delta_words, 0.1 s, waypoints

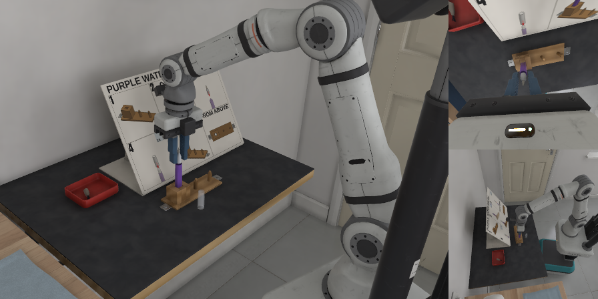R -83 578 1001, 0 100 0, 74 0 67, 20. Camera 709, 3 48 88, 100 -5 0

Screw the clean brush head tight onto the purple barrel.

R right 0 tipaway 0 close 20
